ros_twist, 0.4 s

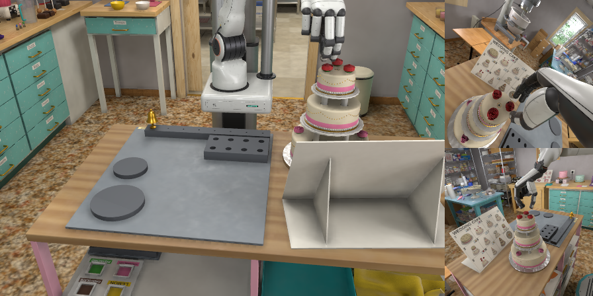R 618 328 353, 0 0 -100, 99 13 0, 35, tips 21 38 177, 34 95 178, 9 95 178, -14 57 94, -30 56 85. Base. Camera 1763 181 694, -86 -11 -50, -12 99 -2

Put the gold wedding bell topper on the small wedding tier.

twist: {linear: {x: -0.040, y: -0.165, z: -0.032}, angular: {x: 0.00, y: 0.00, z: -0.04}}
gripper: {position: 0.042}
thumb: {thumb_x: 0.000, thumb_y: -0.009, thumb_z: 0.000}
index: {index_x: 0.000, index_y: 0.008, index_z: 0.000}
middle: {middle_x: 0.000, middle_y: 0.010, middle_z: 0.000}
ring: {ring_x: 0.000, ring_y: 0.000, ring_z: 0.000}
little: {little_x: 0.000, little_y: 0.000, little_z: 0.000}
cmd_vel: {linear: {x: 0.000, y: 0.000}, angular: {z: 0.000}}
